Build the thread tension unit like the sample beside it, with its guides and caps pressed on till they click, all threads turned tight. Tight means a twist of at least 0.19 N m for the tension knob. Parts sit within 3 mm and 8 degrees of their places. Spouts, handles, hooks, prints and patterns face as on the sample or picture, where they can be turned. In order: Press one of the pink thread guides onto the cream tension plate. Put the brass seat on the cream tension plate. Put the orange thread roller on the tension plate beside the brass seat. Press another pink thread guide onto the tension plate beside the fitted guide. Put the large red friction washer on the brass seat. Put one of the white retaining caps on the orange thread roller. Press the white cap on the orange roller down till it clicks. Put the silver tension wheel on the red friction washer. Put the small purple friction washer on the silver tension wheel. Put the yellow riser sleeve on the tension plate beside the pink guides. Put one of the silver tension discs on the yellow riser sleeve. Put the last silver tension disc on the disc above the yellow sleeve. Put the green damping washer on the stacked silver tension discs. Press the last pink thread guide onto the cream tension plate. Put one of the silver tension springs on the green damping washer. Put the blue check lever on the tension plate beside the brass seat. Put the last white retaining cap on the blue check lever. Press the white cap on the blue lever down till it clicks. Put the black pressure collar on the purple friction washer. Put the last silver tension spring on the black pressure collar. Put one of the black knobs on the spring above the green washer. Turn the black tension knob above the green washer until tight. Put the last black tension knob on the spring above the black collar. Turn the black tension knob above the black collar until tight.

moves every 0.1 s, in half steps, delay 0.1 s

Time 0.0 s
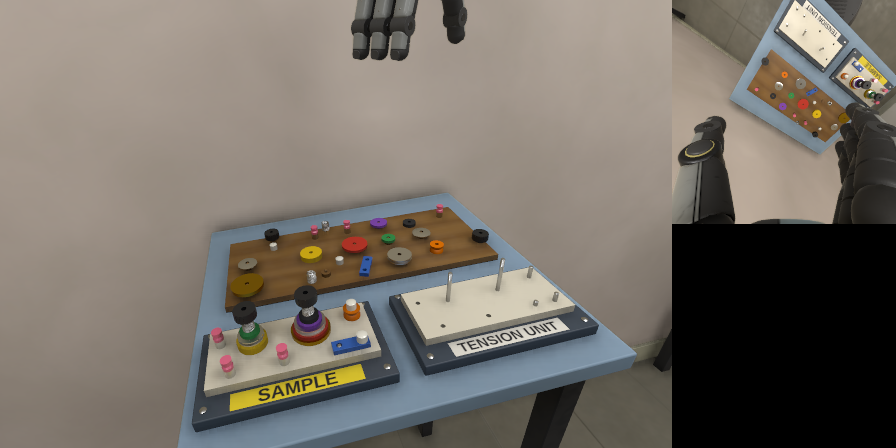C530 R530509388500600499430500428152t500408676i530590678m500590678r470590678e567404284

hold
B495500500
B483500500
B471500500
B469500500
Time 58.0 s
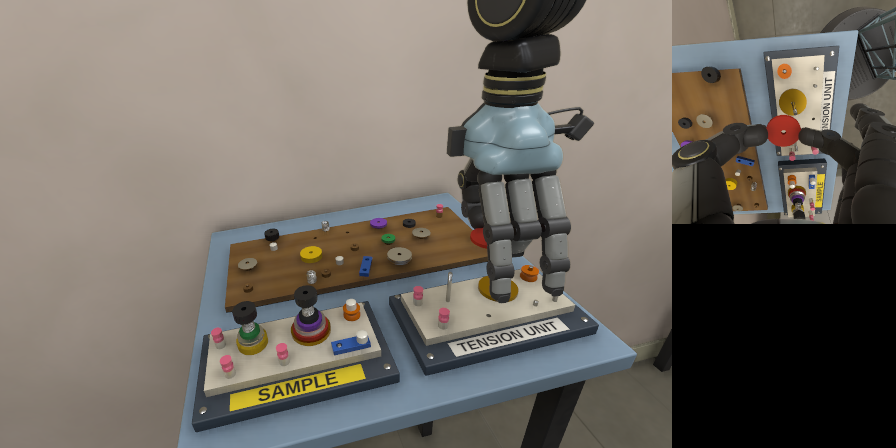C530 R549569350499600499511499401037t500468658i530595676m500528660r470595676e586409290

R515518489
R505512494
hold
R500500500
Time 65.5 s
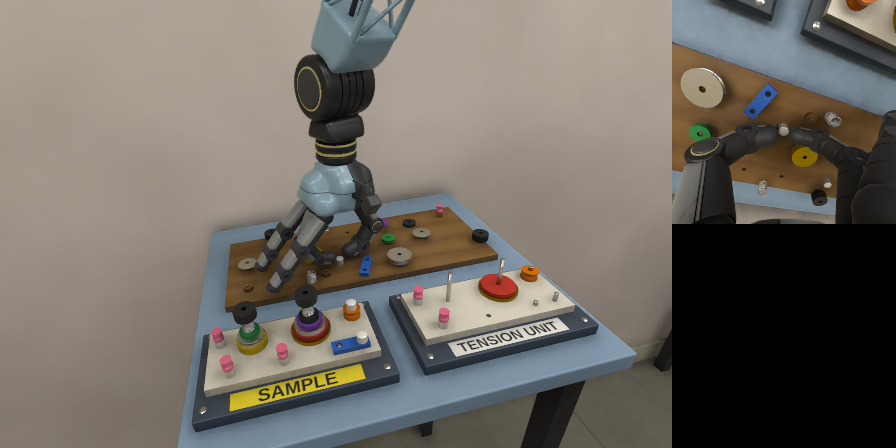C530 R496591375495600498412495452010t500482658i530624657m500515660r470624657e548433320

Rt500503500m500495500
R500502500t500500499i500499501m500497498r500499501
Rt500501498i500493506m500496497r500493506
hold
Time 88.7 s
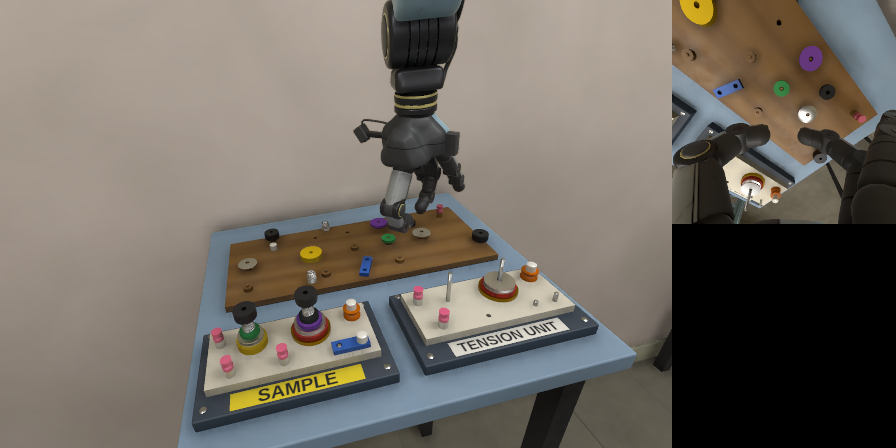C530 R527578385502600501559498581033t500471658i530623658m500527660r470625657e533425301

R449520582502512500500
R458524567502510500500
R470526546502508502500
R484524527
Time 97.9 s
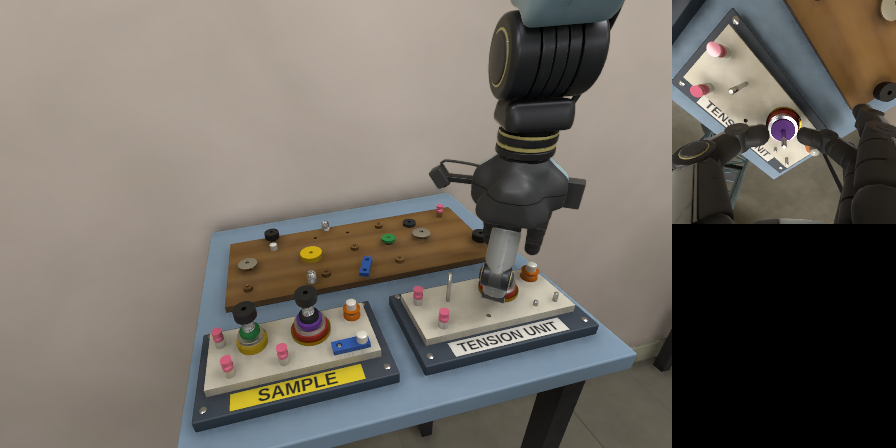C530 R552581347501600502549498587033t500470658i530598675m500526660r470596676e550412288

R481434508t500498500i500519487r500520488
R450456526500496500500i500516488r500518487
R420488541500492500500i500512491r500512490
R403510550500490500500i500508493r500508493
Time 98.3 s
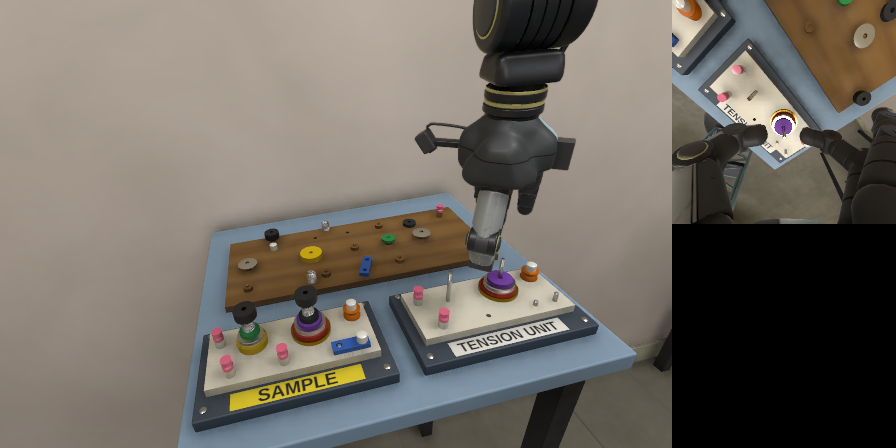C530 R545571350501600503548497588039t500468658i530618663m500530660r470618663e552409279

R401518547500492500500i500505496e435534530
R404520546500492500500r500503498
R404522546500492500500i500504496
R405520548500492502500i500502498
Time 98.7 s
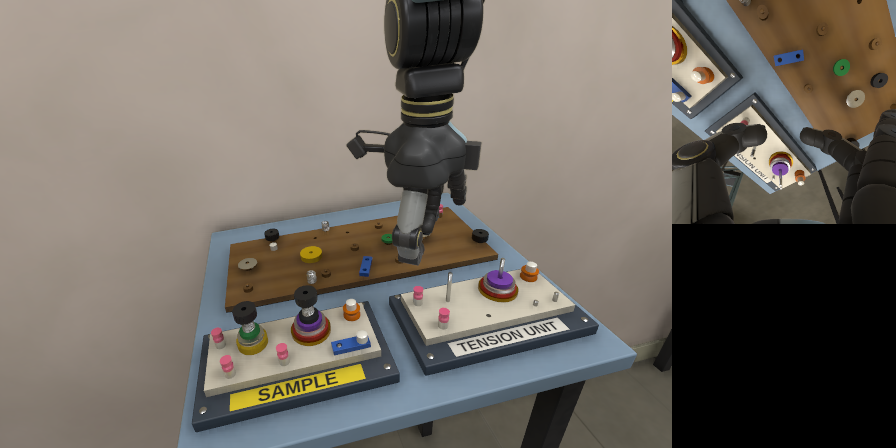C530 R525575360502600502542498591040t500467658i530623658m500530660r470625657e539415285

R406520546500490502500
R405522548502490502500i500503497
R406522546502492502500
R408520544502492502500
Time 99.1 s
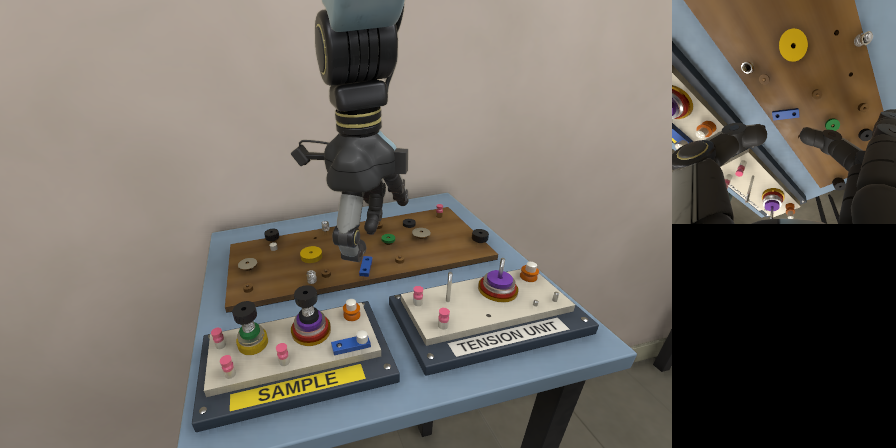C530 R505579370501600502536498593040t500467658i530622659m500530660r470625657e528424292

R414520543500492502500
R425522535500494500500
R443520529502496500500
R462516519502496502500
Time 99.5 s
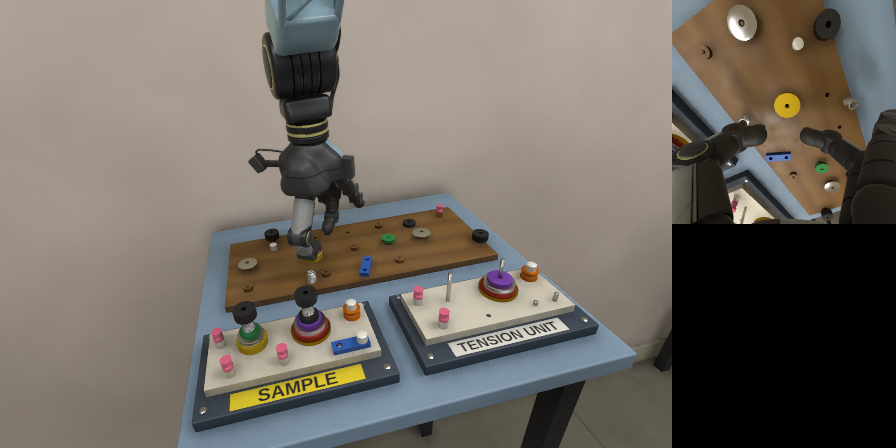C530 R488584378501600501532498595040t500467658i530622659m500530660r470625657e518433298

R479512510
hold
hold
R500498500
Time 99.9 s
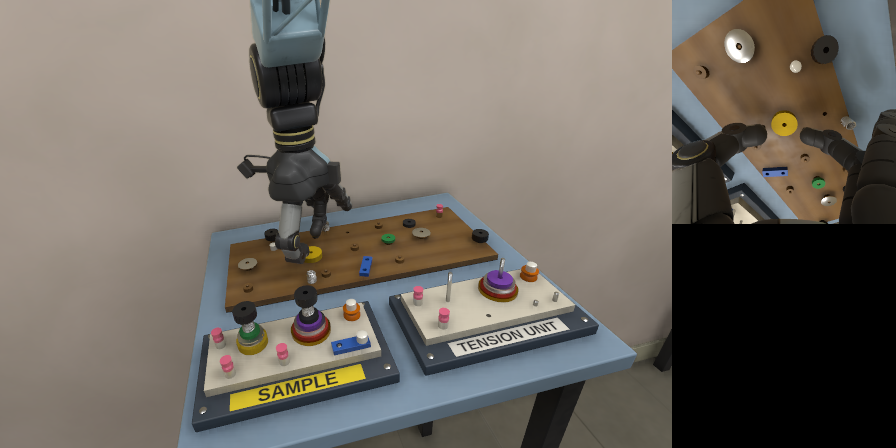C530 R484586380501600502530498595040t500467658i530622659m500530660r470625657e515437301

hold
hold
hold
hold
hold
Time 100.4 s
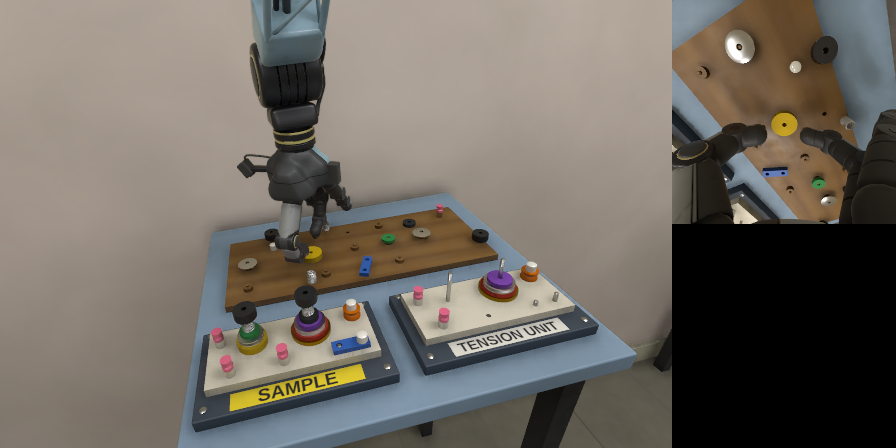C530 R484586380500600502530498595040t500467658i530622659m500530660r470625657e515437301

hold
R502508500
R502518502
R502524502
R500520502
R500514500
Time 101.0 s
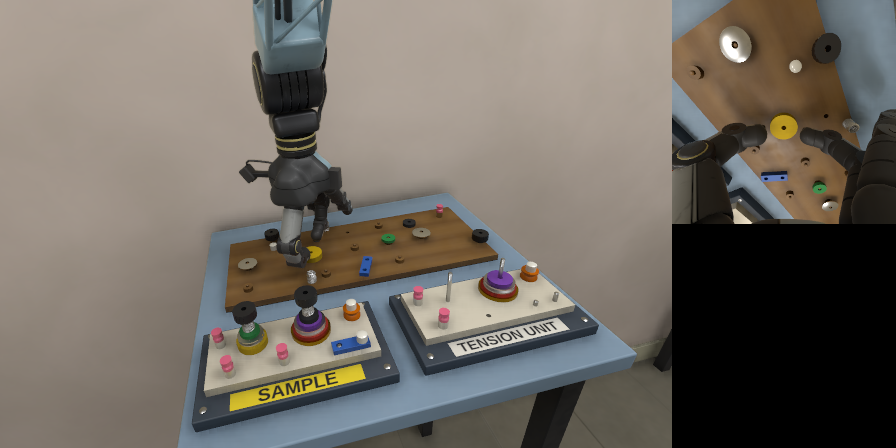C530 R484589381500600502530498595040t500467658i530622659m500530660r470625657e514439302

R500508500
R502504500
hold
Rt500504500i500502498m500496500
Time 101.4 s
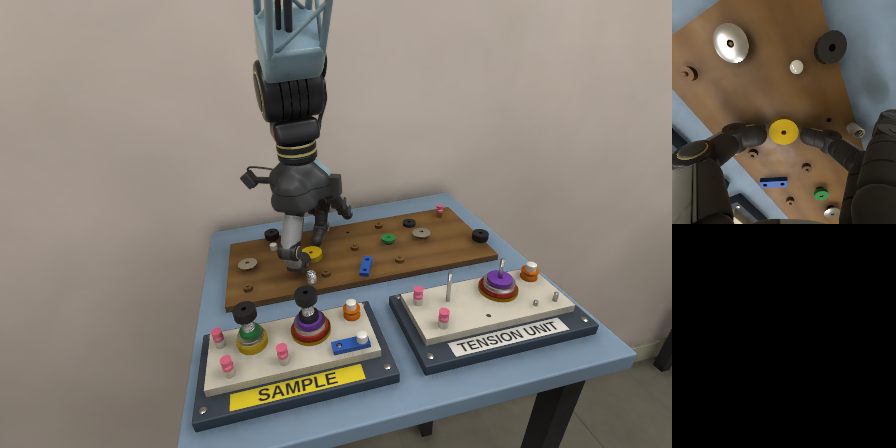C530 R484591381500600502530498595040t500467658i530622659m500530660r470625657e513440303

R500500500t500508500m500493500
Rt500511500m500490500
Rt500501499m500498499r500499501
R500500500t500500499i500499500m500498498r500496504
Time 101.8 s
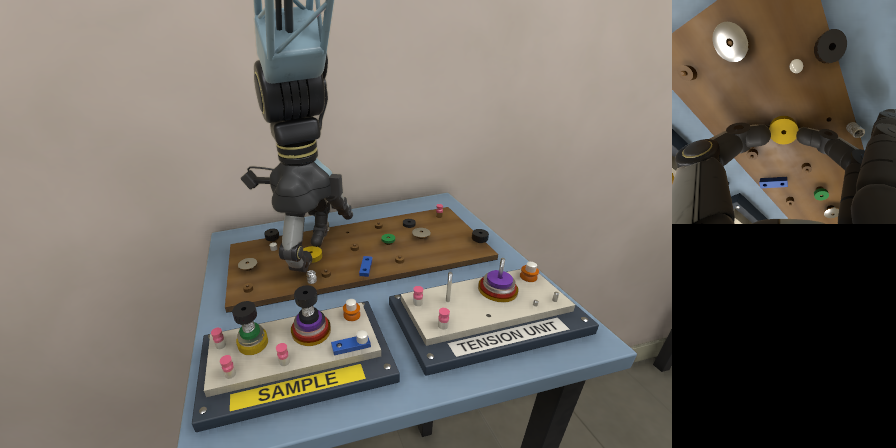C530 R484591381500600502530498595030t500472658i530622660m500525661r470625657e514440303

Ri500497502r500494505
Rt500502499i500497503m500497499r500493505
Ri500499500r500496503
Ri500501499r500499500
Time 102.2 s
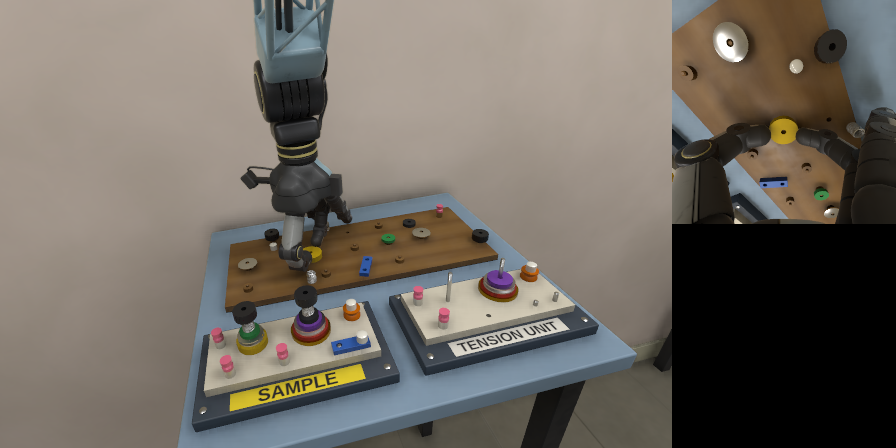C530 R484591381500600502530498595029t500472658i530615665m500525659r470616664e514440303

Ri500499501
Ri500495504
Rt500504499i500495503m500494499r500503498
R500500500t500505498i500497502m500493497r500501499
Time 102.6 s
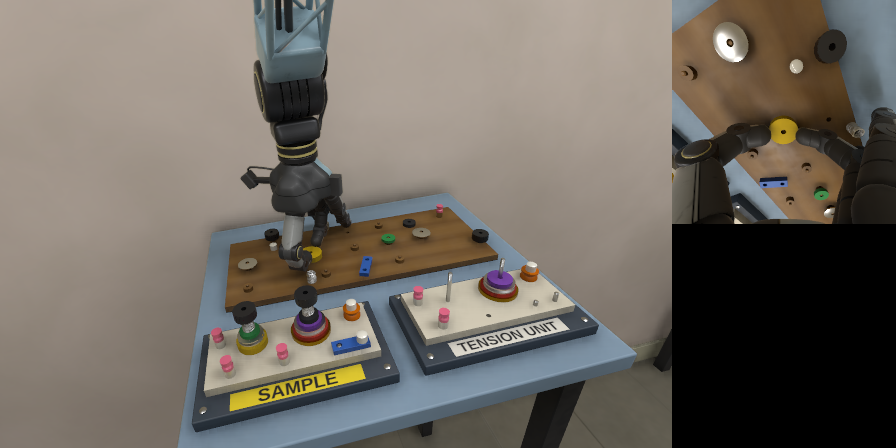C530 R484591381500600502530498595029t500472658i530615665m500525660r470611668e514440303

R500498500i500496503m500492497r500499500
Ri500492505r500497502
R500496500i500494504r500493504
Ri500498501r500492505
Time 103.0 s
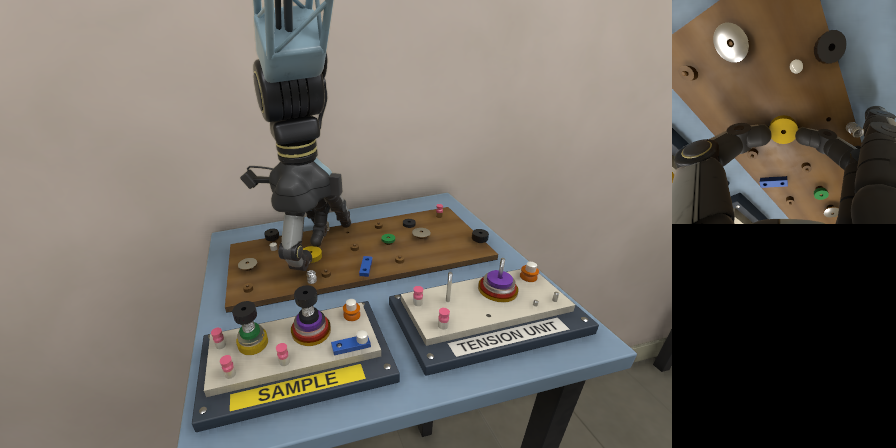C530 R484591381500600502530498595029t500472658i530608670m500524660r470610668e514439303

Ri500498501r500494504
R500498500r500494503
R500496500
R500494500i500497502r500497501
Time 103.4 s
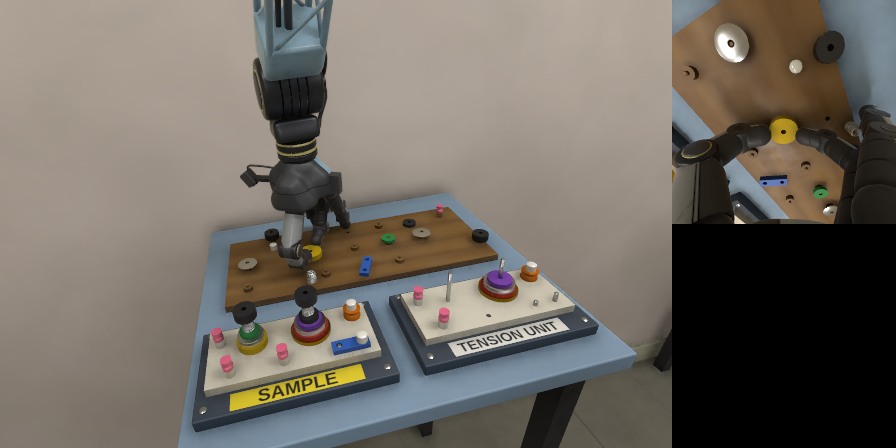C530 R484590381500600502530498595029t500472658i530604672m500524660r470605672e514439302

R502488498500498500500r500495502
R507478495500496500500i500498501r500495502
R522468482500484500500i500500499r500494503
R543460466500468500500
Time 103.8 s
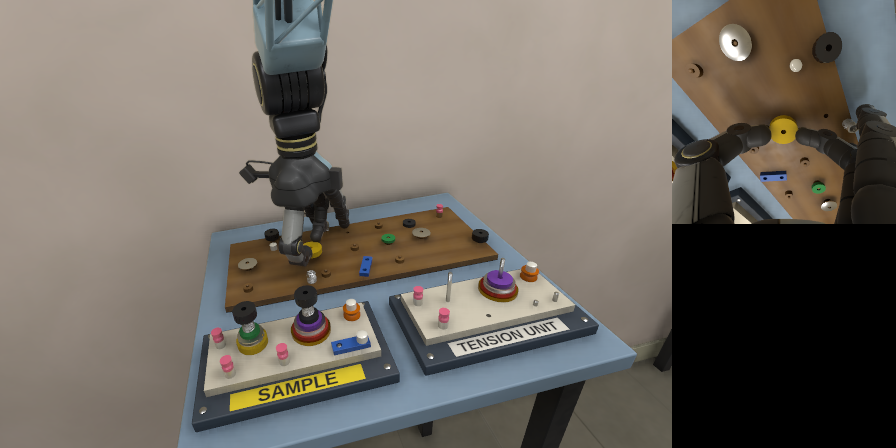C530 R485588380500600502529498596029t500472658i530601674m500524660r470599674e515437301

R565458452500454500500i500498501
R579462443500446500500i500495502
R584470435498442498500
R586472433498442498500
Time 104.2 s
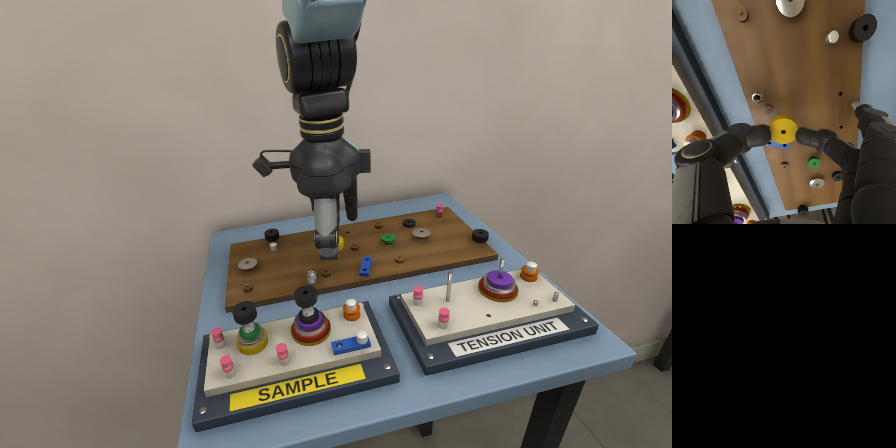C530 R497580371499600503499497600029t500472658i530599674m500524660r470595676e528426296

R586472433498442498500i500498501
R586472435500442500500
R584474435498444500500
R584478435498446498500
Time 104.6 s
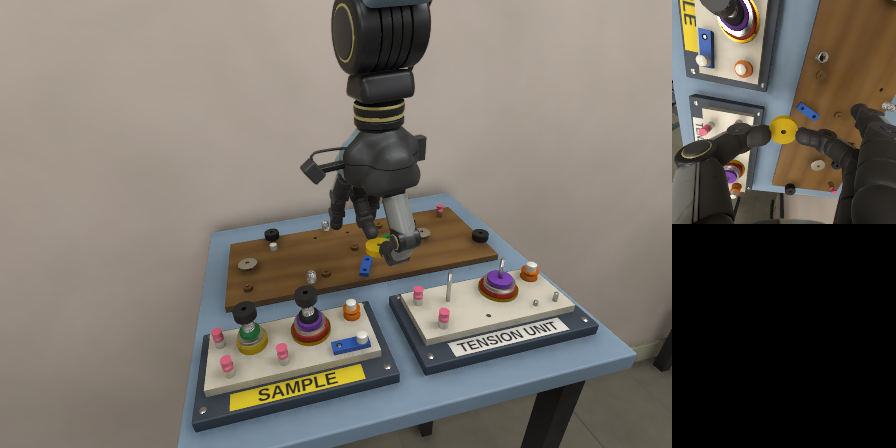C530 R514574357499600503458497591029t500472658i530595676m500524660r470595676e545415289

R577484443498450498500
R565494452498456498500
R545506466498470498500
R526514480498484498500
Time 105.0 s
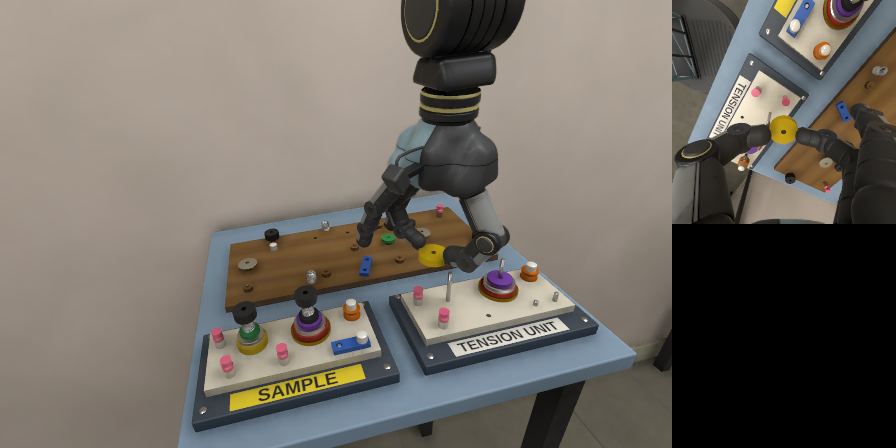C530 R530570345498600502428497569029t500472658i530595676m500524660r470595677e558408281

R511514491500494500500
hold
hold
hold
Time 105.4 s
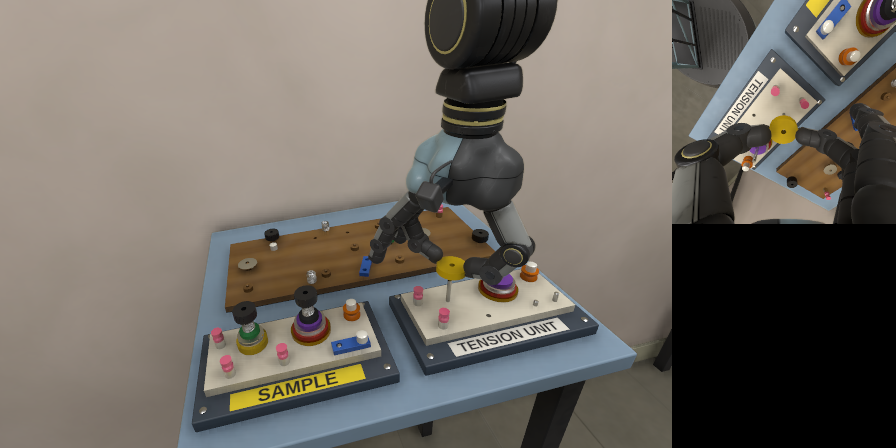C530 R534573342498600501423497564029t500472658i530595676m500524660r470595677e560408281

hold
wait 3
R500502502
R500506504
R499506506
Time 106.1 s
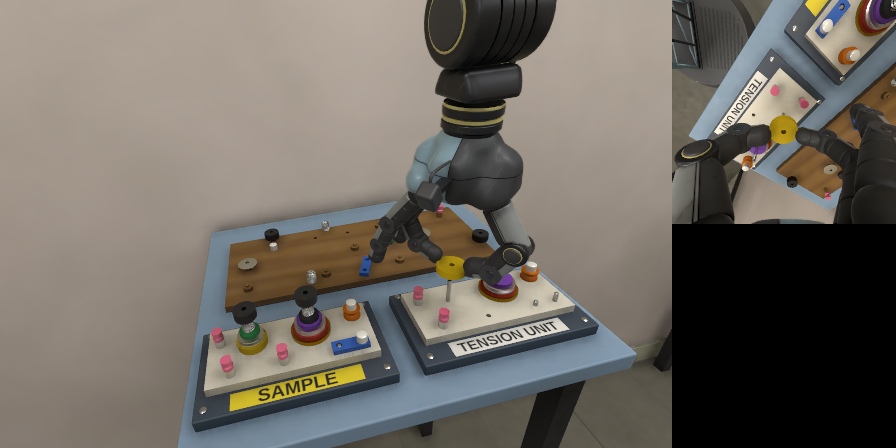C530 R534573343498600501423498564029t500472658i530595676m500524660r470595677e560408281

hold
R502502500
R502504500
R500506500
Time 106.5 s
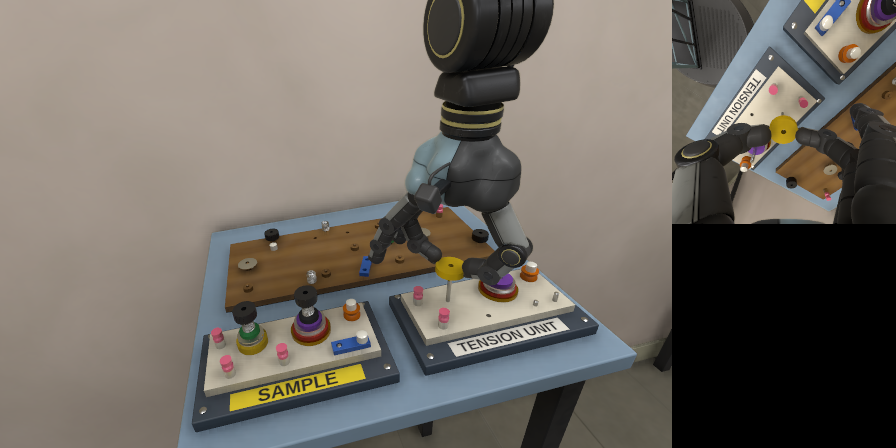C530 R534574343498600501423498564029t500472658i530595676m500524660r470595677e559408282

R500506500
R500506498
R500506500
hold
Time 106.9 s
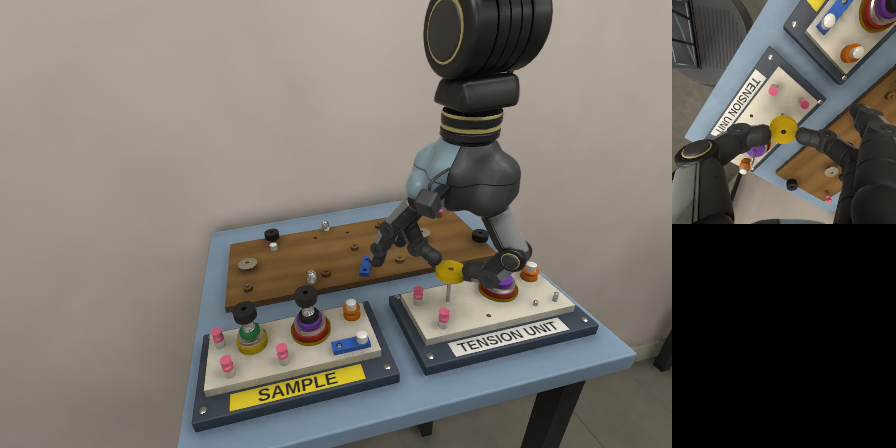C530 R534575343498600501423498564029t500472658i530595676m500524660r470595677e559409283

hold
hold
R500512500
R500524500
R500540500
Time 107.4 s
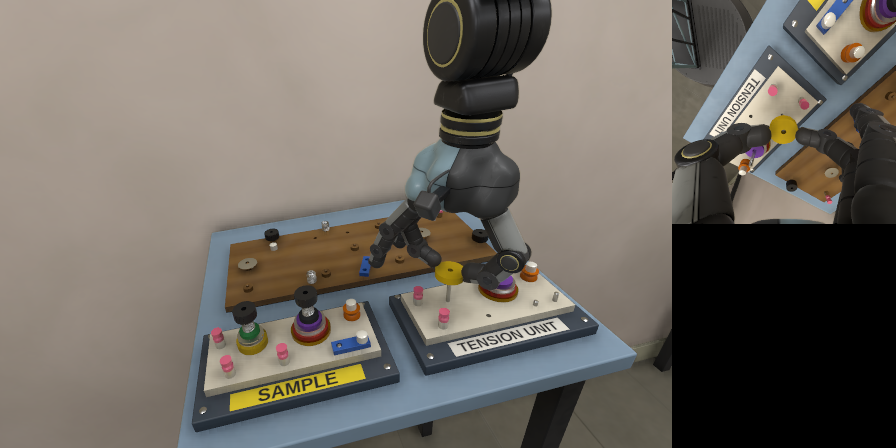C530 R534576343498600501423498564029t500472658i530595676m500524660r470595677e558409284

R500546500
R500540500t500506498m500493498
R500526500t500504498m500495498
R500514498t500501499m500498499
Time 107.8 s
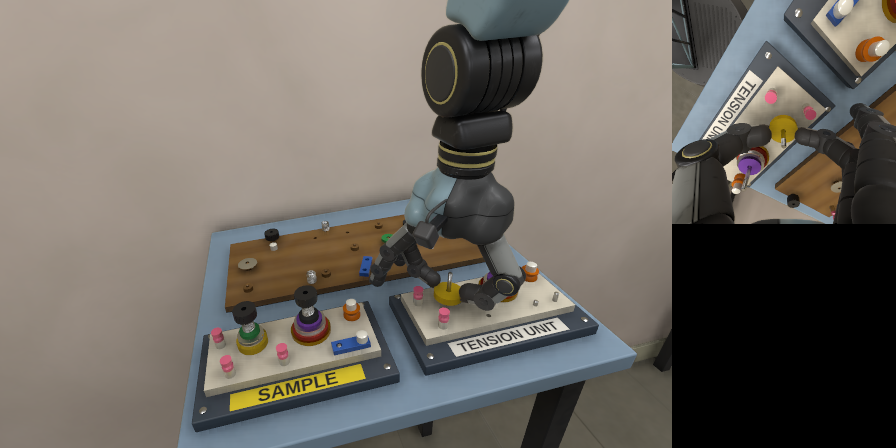C530 R534585343498600501423498564028t500473658i530595676m500523660r470595677e555413292

Rt500499500m500500499
Rm500501500
R500502500t500498500
Rm500502500
Rt500496500m500504500
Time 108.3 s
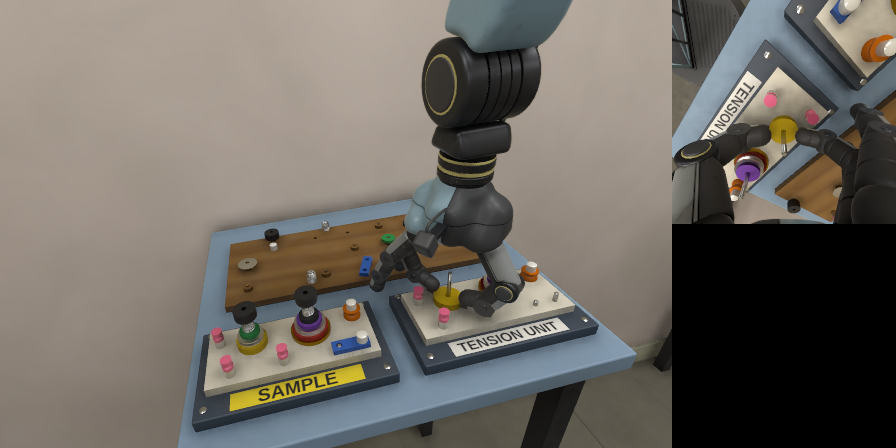C530 R534587343498600501423498564029t500472657i530595676m500524659r470595677e554414293

hold
R500496500t500498500i500510495r500510495
R500486500i500518490m500501501r500517491
R500472500t500502501i500519489m500499501r500519489
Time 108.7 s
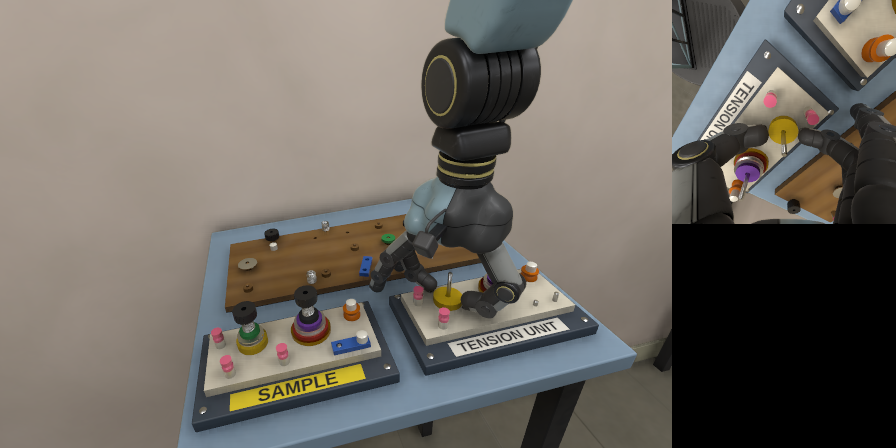C530 R534587343498600501423498564036t500469657i530597675m500528659r470597676e554414293

R500448502i500516489r500516489
R501436512500498498500i500513490m500499500r500511491
R502452546500496498500r500510492
R503482581498494500500i500506495
